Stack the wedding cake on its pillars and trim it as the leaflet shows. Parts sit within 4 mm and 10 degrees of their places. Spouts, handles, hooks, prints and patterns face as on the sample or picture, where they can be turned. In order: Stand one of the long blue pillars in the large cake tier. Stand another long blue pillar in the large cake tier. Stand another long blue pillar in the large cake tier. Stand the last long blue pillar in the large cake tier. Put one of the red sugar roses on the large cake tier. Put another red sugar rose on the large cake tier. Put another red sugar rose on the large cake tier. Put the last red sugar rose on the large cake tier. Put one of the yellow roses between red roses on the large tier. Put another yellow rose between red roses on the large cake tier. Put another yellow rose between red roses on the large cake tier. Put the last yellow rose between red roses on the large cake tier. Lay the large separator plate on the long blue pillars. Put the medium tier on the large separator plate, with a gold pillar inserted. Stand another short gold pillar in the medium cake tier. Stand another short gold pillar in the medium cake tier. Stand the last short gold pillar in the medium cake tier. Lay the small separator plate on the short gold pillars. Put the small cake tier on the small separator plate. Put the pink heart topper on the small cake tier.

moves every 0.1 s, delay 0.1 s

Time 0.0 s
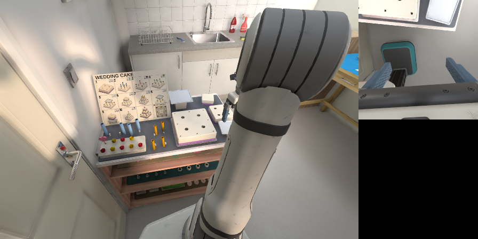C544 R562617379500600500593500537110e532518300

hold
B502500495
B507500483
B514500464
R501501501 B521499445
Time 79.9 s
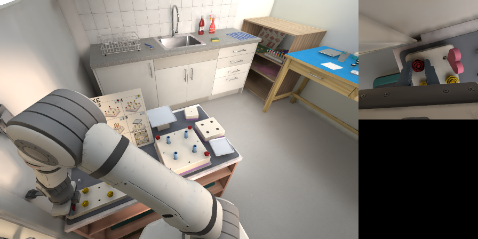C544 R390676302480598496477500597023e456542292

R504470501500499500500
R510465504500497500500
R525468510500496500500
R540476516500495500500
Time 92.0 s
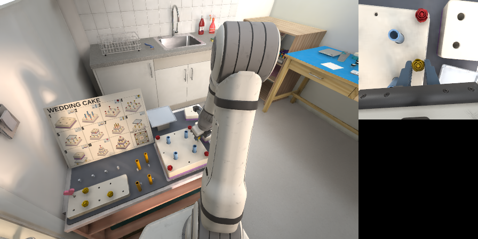C544 R525660385489596524584496554024e527525320

R500511500
R500514501
R500512500
R500511500
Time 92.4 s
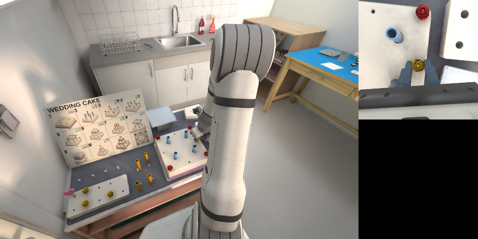C544 R525664385489596524584496555024e527527324

R501507501
hold
hold
R501502501
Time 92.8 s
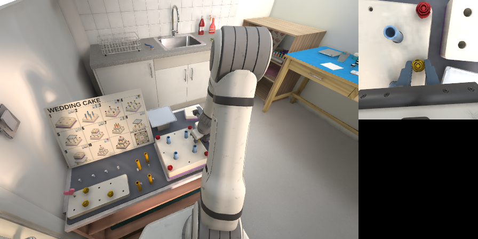C544 R525666385488596524584497555024e527528326

R501501501500500499516
R501500501
hold
hold
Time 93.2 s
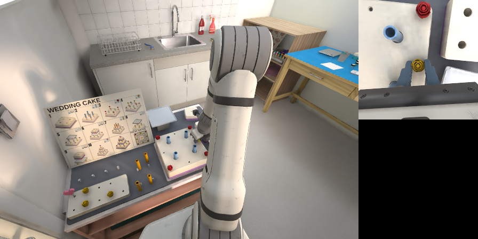C544 R525666384488596524584497555024e527528325

hold
hold
hold
hold
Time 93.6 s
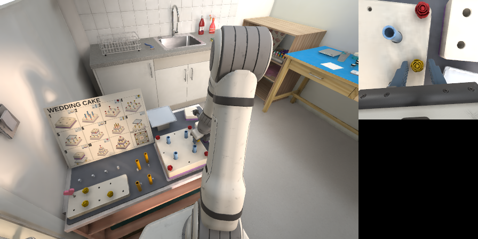C544 R525666385489596524584496555040e527528325

R500492500
R498483499
R489477495500501500500
R477478490499502500500
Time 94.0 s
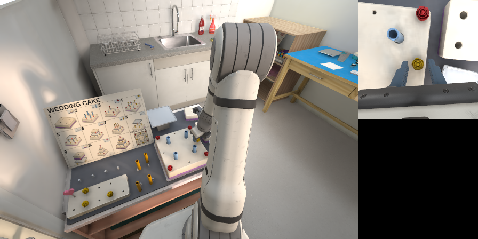C544 R523660384489596524584496554040e526525319

R464486486499502500500
R455495482499502500500
R451500481499502501500
R451502480499502501500
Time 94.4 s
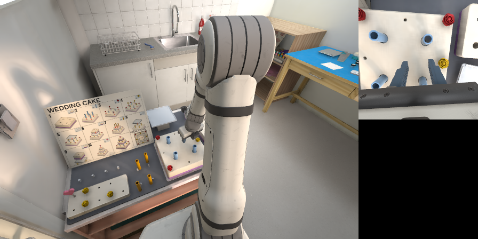C544 R505656376490597523586497552040e518522312

R452502480499502501500
R452503479499502500500
R452503478499502500500
R452503476499502501500
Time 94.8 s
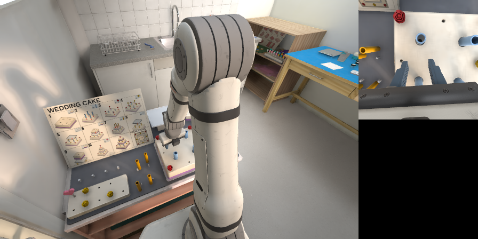C544 R484657367491597522587497549040e509521308

R454503474499502501500
R455503472499502501500
R456503470499503501500
R457503468
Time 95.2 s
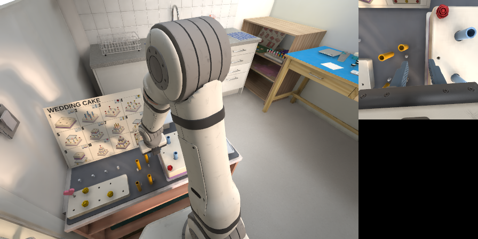C544 R467658357491597522588498547040e502521305

R459503466499502501500
R460503465498502501500
R461504464498502501500
R462504463499502500500
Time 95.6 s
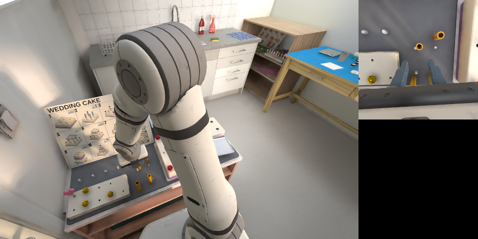C544 R449659342491597521590499544040e494522300

R463504462499502500500
R463505463498503501500
R466508465
R469510469499502501500
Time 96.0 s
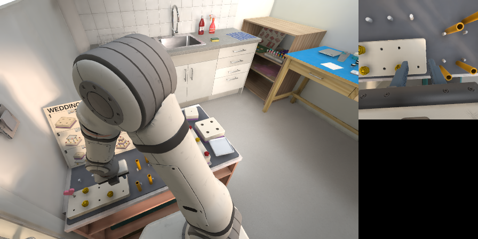C544 R433661326492598520591499541040e484524295

R478512478
R488512488499501500500
R495508496
R499502499
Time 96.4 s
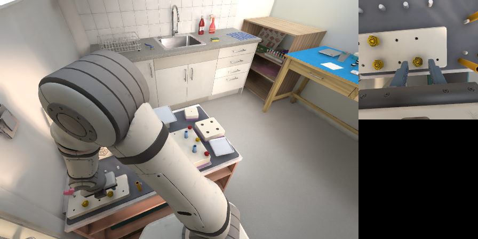C544 R425666318492598520592499539040e475528291

hold
hold
R501506499
R501512498
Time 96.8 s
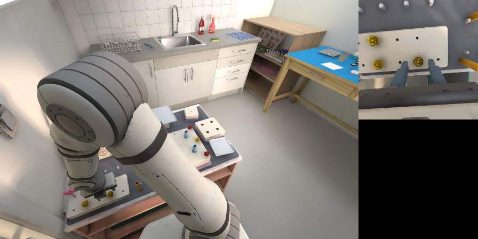C544 R425666317492598519592500539040e475528292

R500516499
R500517500
R500515500
R500511500
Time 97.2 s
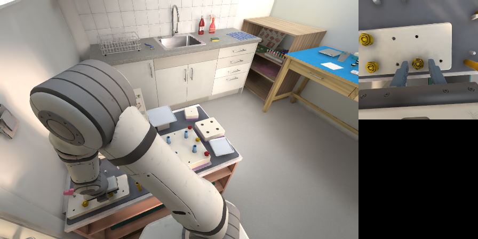C544 R425673317492598519592500539040e470532293

R500506500
hold
hold
R500499500499500500482
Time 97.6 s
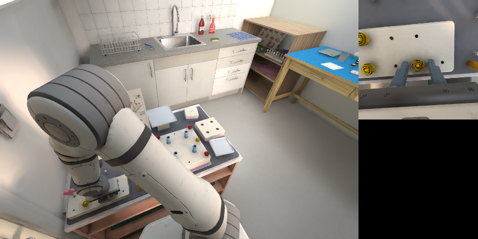C544 R425676317492598519592500539040e467534294

hold
R500500500
hold
hold
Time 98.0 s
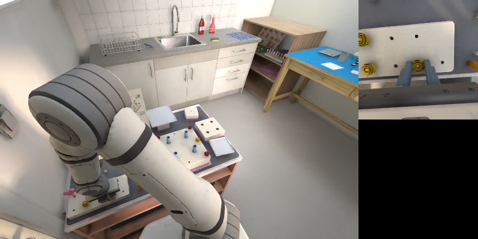C544 R425676317492598519592500539024e467534294

hold
R500491500500500500496
R501482500
R505474504
R509470511
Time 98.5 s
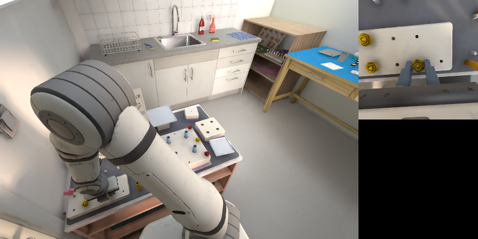C544 R425672317492598519592500539024e470531293

R518473522
R528479532
R532483537
R532485538
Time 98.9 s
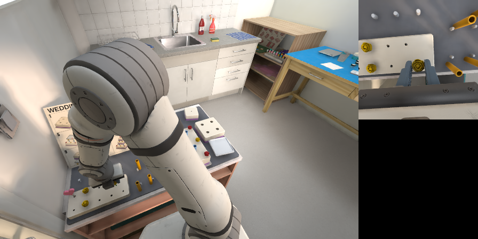C544 R433661326492598518592500539024e484525294

R533487539
R533487539
R533486539
R533486539
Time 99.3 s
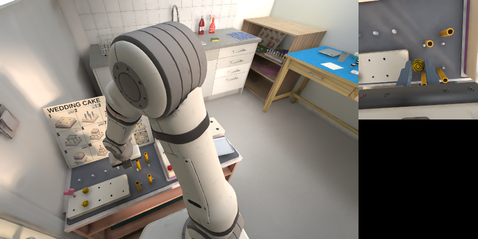C544 R447655343492598518592501539024e495521298

R533487539
R533487539
R533487539
R532487539
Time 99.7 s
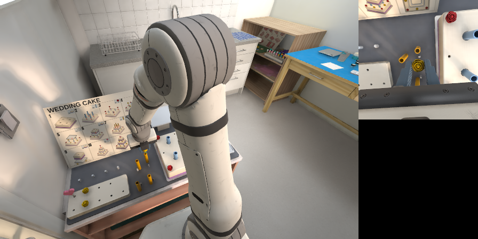C544 R463648362491598518592501539024e505520302

R532487539
R533487539
R533488539
R533491539
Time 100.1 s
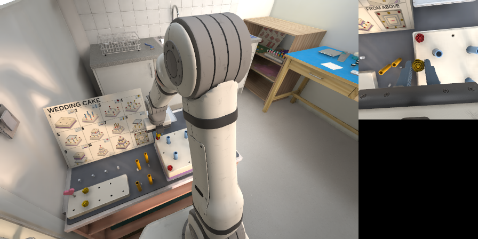C544 R477642379491598518592501539024e510521307

R532500539
R530512536
R522526526
R512535515
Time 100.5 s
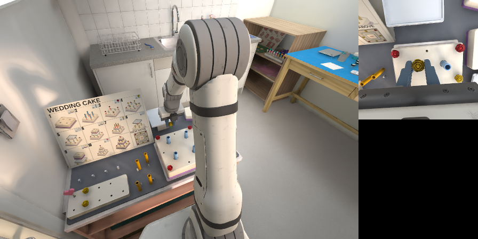C544 R491645395492598518592501539024e512525319

R505531506
R502521501
R500510499
hold
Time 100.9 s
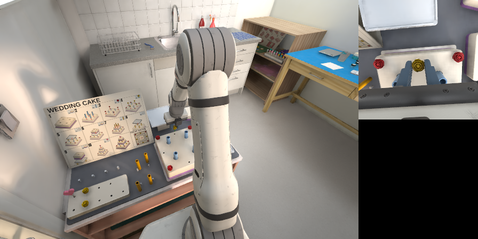C544 R493656398492598519592500539024e511529326

hold
hold
R498505501502500502500
R498509502505500504500
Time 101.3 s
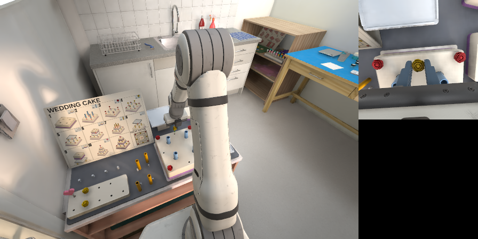C544 R492657398492598519592500539024e511529326

R499509501504500503500
R500507500
R500508500
R500508500
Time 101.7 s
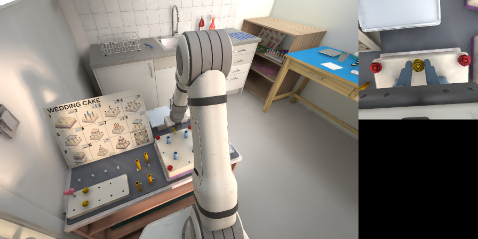C544 R492661398488597523592502539024e511530329

R500509500
R500511500
R500512500
R500511500
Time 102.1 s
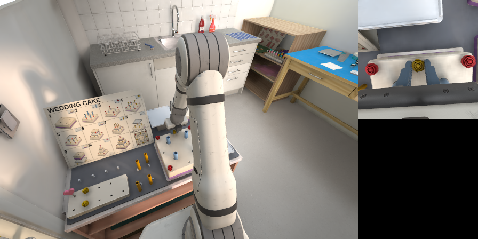C544 R492665398488597523592502539024e511532331

hold
R499506500500500500500
hold
hold
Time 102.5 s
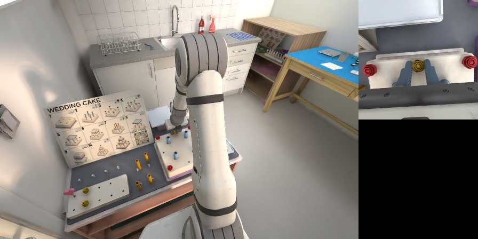C544 R492665398488596525592501539024e510532332

R499503500
R499501500499500500516
R499500500
hold
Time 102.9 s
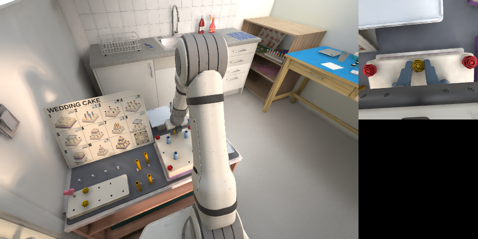C544 R492665398488596524592501539027e511532331

hold
hold
hold
R500491500
R499481499500499500500
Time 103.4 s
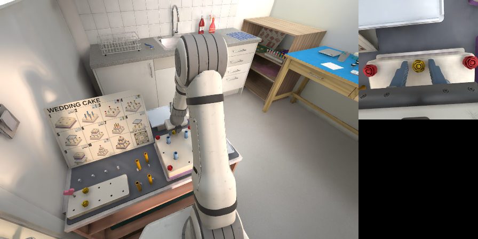C544 R492666398488596524592502539040e511532332

R492472495500496500500
R482469490500493500500
R468478483499492499500
R457491478499491499500
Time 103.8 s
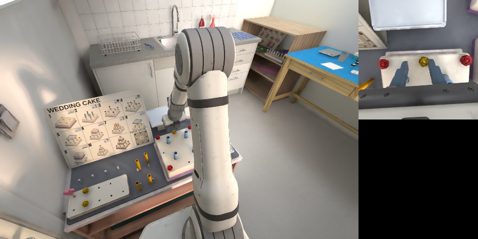C544 R486653395487596523589502546040e509526321

R452501476499491499500
R452505476500492500500
R453506475500492500500
R453507474499492500500
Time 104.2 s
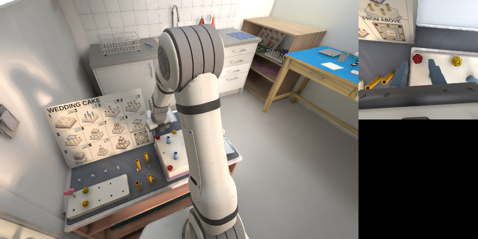C544 R468653386486597521583500555040e503526318

R454507474499492500500
R455507472499492500500
R456507470500491500500
R456507469500491500500
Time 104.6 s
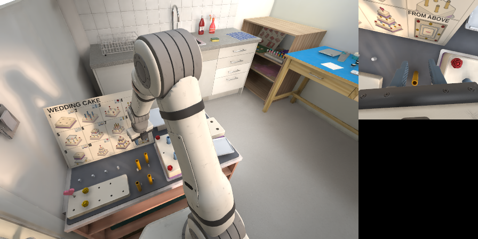C544 R446657372484597518575500566040e491528315

R458507467499492500500
R460507465499492500500
R462507463499492500500
R463507462499492500500
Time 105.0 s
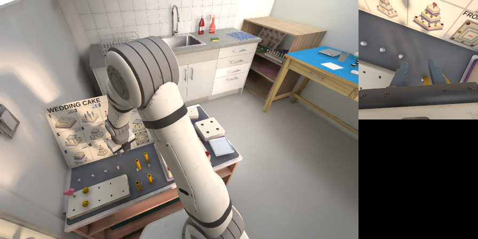C544 R430660359483597516567500574040e484530311

R464506461499492500500
R465506459500492499500
R466507459500492499500
R466507459499492500500
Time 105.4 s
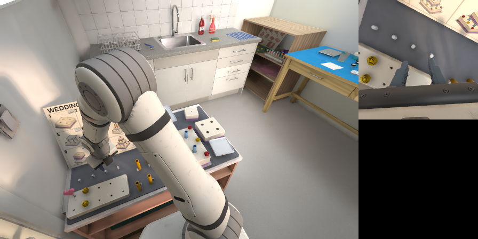C544 R414663342482598513558500582040e474532305

R468506462499493500500
R471506465499493500500
R478504473499495500500
R486503482499497500500
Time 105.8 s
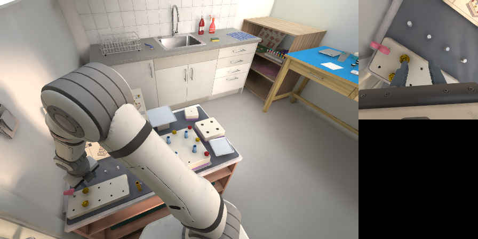C544 R400666325482598510548500588040e466536298

R493501491500498501500
hold
hold
hold
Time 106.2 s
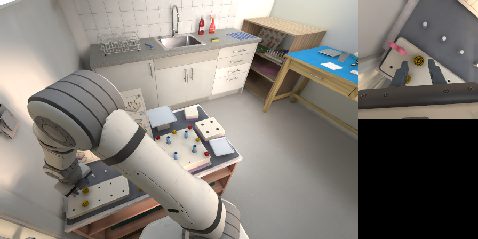C544 R396666320481598510545500589040e463537296

R500506500
R500512500
R499515501
R499516501
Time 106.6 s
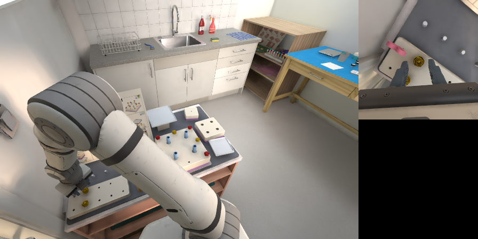C544 R396670320481598509545500589040e461539297

R500515500
R500512499
hold
R501501500
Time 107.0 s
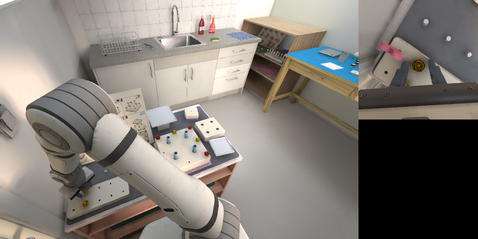C544 R396675321481598509545500589040e458542298

hold
R500500500500500500482
hold
hold
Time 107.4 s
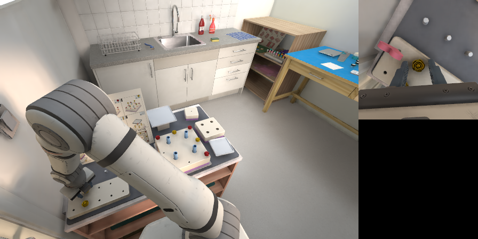C544 R396676321481598509545500589040e458542298

hold
R500500500500500500496
hold
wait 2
R500490500
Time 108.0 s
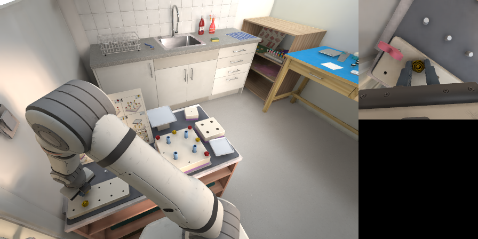C544 R396676320481598509545500589024e458542298

R501480501
R509472504500498500500
R518470509500495500500
R531476516500493499500
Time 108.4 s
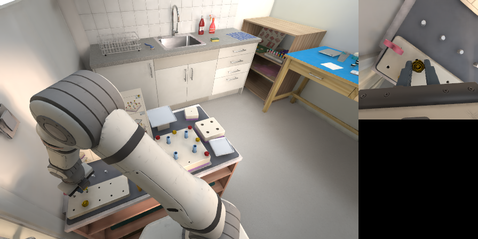C544 R400665323481598509542500591024e466535297

R542483522500492499500
R548488525500492500500
R549490525500492500500
R549491524500491499500
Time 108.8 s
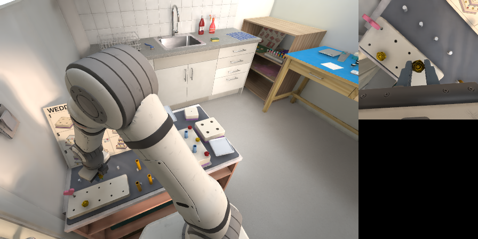C544 R419659333479598506531501595024e481528301

R549492524500491499500
R551492523500492500500
R552491520501492500500
R552491517501492499500
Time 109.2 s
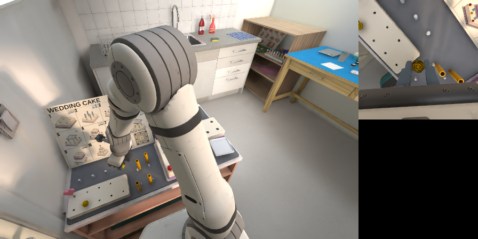C544 R439656342479598504520501598024e491524303

R552491516500492499500
R553492514500491499500
R554492511500491499500
R555491508500492499500
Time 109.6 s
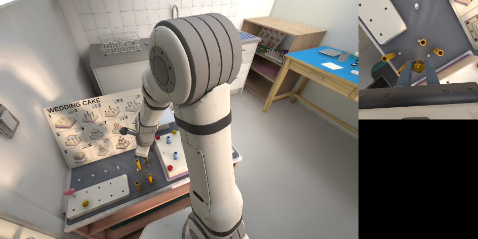C544 R462652348478598501508501600024e504520302

R555491507501492499500
R555491506501492499500
R556492504500491499500
R556494504500491499500
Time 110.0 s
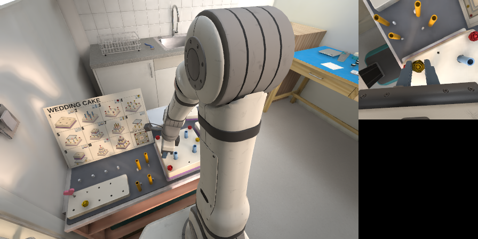C544 R486648351478598499496500600024e515517297

R555499503500491499500
R549510503500490499500
R539521503500490499500
R522524502500493498500
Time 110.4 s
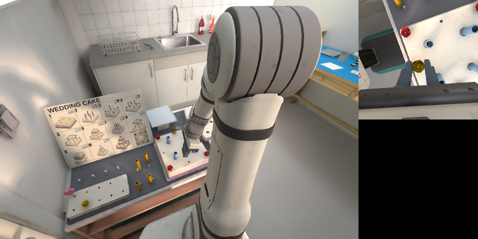C544 R508649352478597496482500598024e521517297

R508521501
R501512500
R500504500500500500500
hold
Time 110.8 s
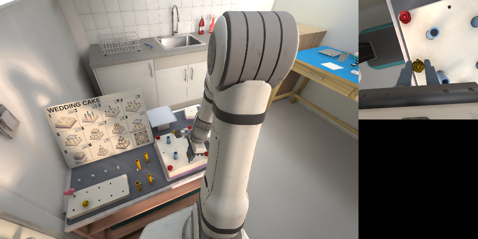C544 R511657352480598495477500597024e523520307

hold
R499505499498500503500
R498510498497500506500
R499510499
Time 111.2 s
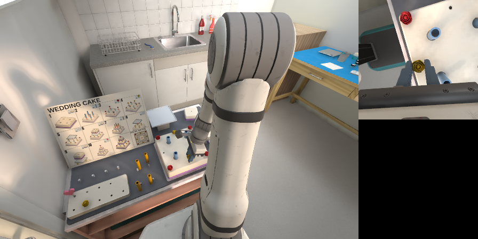C544 R511658352477597493477501597024e523520308

R500508500
R499509499
R500511500
R500512500
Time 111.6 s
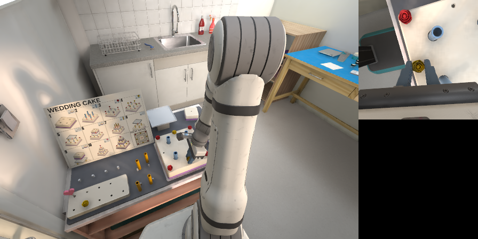C544 R511662352475596493477502597024e524522314

R500512500
R500508500
R500504500
hold
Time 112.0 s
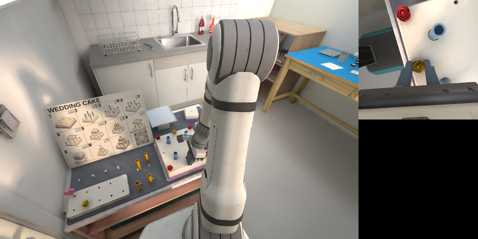C544 R511665352474596493477501597023e524524318

hold
R500502500
R500501500500500500516
R500500500
hold
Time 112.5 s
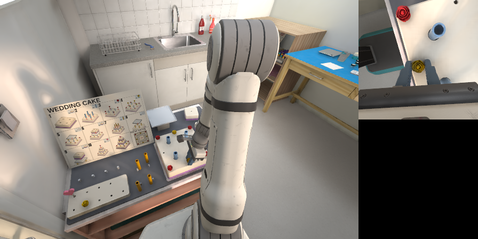C544 R511665352474596493477501597034e525524318

hold
hold
hold
R500491500
R499480500
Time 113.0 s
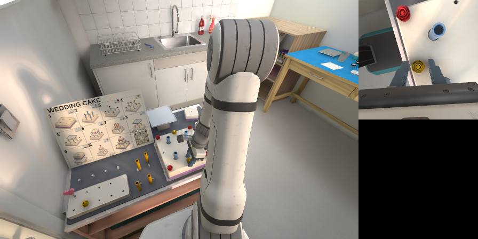C544 R511665352474596493477501597040e525524317

R496467499
R490460498
R475465495500500499500
R460476493
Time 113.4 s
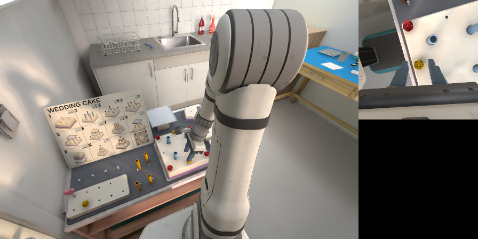C544 R505649351475597493477501597040e522518299

R451490491500500499500
R448501491
R447508490
R447510490
